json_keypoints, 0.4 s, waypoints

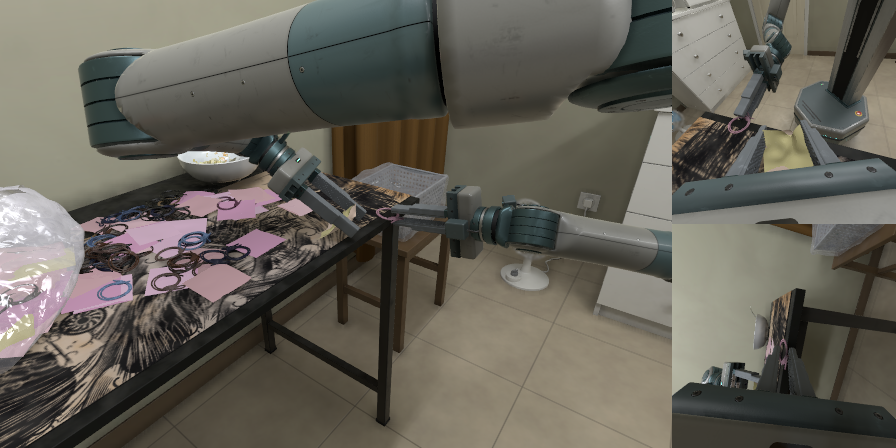R 582 248 755, 69 70 -17, -12 -12 -98, 16. L 522 351 782, -28 -74 -61, -94 35 0, 60. Camera -175 457 1136, 89 -9 -46, -11 -99 -2
{"right": {"points": [498.5, 164.1, 776.4, 583.9, 250.2, 773.0, 579.5, 245.8, 737.9]}, "left": {"points": [555.1, 439.6, 855.3, 484.0, 365.2, 781.6, 559.1, 336.9, 781.5]}}

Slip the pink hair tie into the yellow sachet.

{"right": {"points": [498.3, 164.7, 779.4, 582.8, 249.8, 768.4, 580.4, 247.3, 748.7]}, "left": {"points": [554.9, 439.5, 855.5, 484.0, 365.2, 781.5, 559.1, 336.9, 781.5]}}
